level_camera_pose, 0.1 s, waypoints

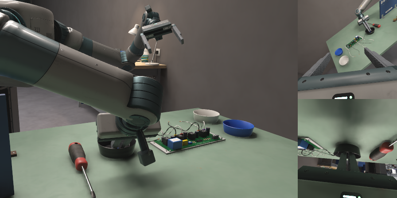R -71 265 609, -24 64 73, -95 0 -31, 7. L 70 9 1064, 25 47 -85, -94 31 -11, 128. Camera 286, 1 22 98, 100 -4 0
R482566402476564573405500469007 L518502516525547415406531489128

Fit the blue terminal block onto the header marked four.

R482564402476564573405500469000
